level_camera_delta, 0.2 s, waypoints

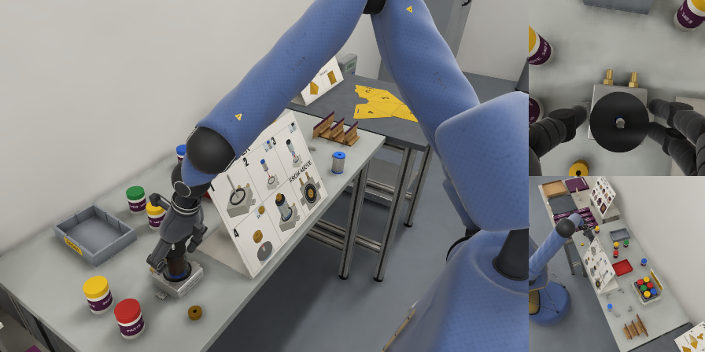R -207 679 661, -27 95 16, 52 0 86, 70, tips 0 -46 177, 15 46 178, -15 46 178. Base. Camera 774, 1 56 83, 100 -1 0

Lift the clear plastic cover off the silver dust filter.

R500517500499500500497t500500500i500498500m500498500 B500500500
